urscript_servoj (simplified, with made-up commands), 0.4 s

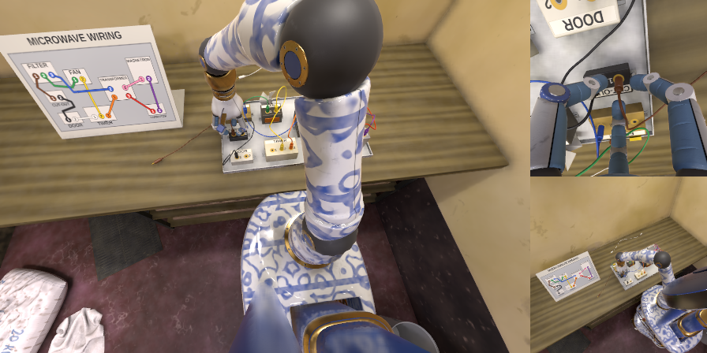R joints -22 19 7 109 -2 53 -18, 430 200 904, -1 0 -100, 66 75 0, 30, tips 0 -23 147, 20 12 147, -20 12 147. Torso joints 454. Base. Head -7 66. Camera -1 144 1455, 41 -5 -91, -12 -99 0
servoj([-0.3856, 0.3266, 0.1247, 1.8949, -0.0395, 0.9283, -0.3179])
rq_move(201)
set_thumb([0.000, -0.023, 0.147])
set_index([0.020, 0.012, 0.147])
set_middle([-0.020, 0.012, 0.147])
set_torso([0.454])
set_base([0.000, 0.000, 0.0000])
set_head([-0.1205, 1.1494])

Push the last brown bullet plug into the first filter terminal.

servoj([-0.3840, 0.3077, 0.1266, 1.8779, -0.0365, 0.9638, -0.3199])
set_index([0.020, 0.012, 0.146])
set_middle([-0.021, 0.012, 0.147])
set_base([0.000, 0.000, 0.0001])
